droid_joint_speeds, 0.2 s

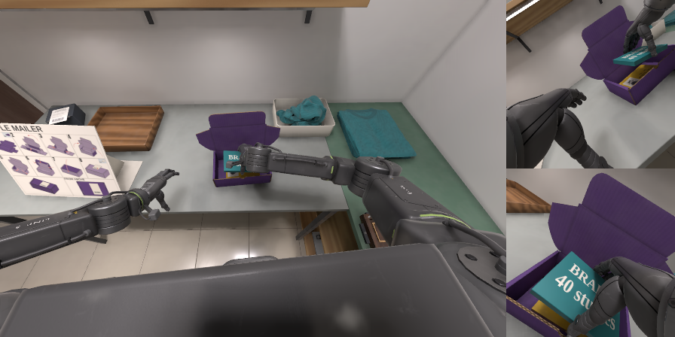R joints 52 27 -81 106 16 -70 87, 507 4 114, 8 22 -97, 100 0 9, 81, tips 12 -10 103, 18 91 103, 3 90 104, -10 90 102, -23 85 87. L joints 57 83 -100 133 -3 -34 93, 395 245 128, 17 -21 -96, -96 17 -21, 81, tips 12 22 97, 17 -101 97, 3 -102 98, -11 -103 95, -24 -98 78. Torso joints 805. Base. Head -6 57. Camera 123 -5 661, 53 -5 -84, -10 -100 0

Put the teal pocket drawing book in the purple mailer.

[0.06, -0.23, -0.08, -0.52, 0.09, 0.07, -0.21, 0.10, 0.000, 0.000, 0.000, 0.000, 0.000, 0.000, 0.000, 0.000, 0.000, 0.000, 0.000, 0.000, 0.000, 0.000, 0.000, 0.00, 0.00, 0.00, -0.01, 0.00, 0.01, 0.00, 0.00, 0.000, 0.000, 0.000, 0.000, 0.000, 0.000, 0.000, 0.000, 0.000, 0.000, 0.000, 0.000, 0.000, 0.000, 0.000, 0.000, 0.000, 0.000, 0.00, 0.00, 0.00]
